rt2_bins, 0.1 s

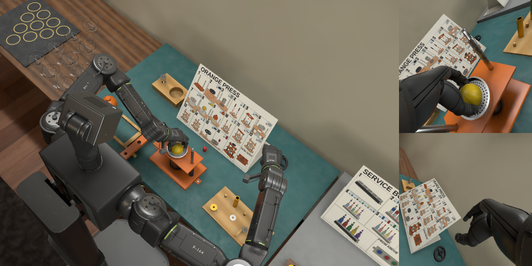R 543 -318 376, 34 24 -91, 75 52 42, 19, tips 12 18 104, 13 61 105, 5 36 62, -8 33 56, -18 33 50. L 448 8 153, -2 0 -100, -93 38 2, 44, tips 13 -8 105, 20 -65 106, 5 -64 105, -8 -35 47, -18 -36 43. Base. Camera -141 -567 1622, 41 32 -85, 68 -73 5

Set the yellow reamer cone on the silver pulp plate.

0 128 128 128 128 128 128 196 128 128 128 128 128 128 128 128 128 128 128 128 128 128 128 128 128 126 128 128 128 162 128 128 128 128 128 128 128 128 128 128 128 128 128 128 128 128 128 128
